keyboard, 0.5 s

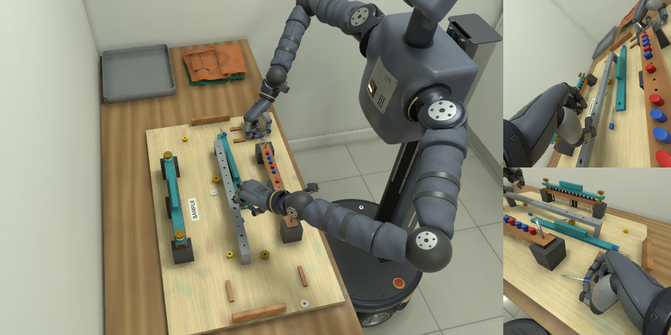R 44 1129 1142, 19 87 -46, -92 0 -39, 1, tips 18 34 106, 18 56 108, 7 44 69, -10 41 62, -21 40 56. L -7 1040 788, -42 90 12, 62 38 -68, 9, tips 17 -30 107, 18 -64 108, 6 -43 74, -10 -40 66, -21 -40 59. Base. Camera 1143, 1 75 67, 100 -1 0

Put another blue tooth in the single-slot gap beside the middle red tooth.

R> r17 w1 x1 middle 0 0 -5 ring 0 1 -3 little -1 1 -4 L> x1
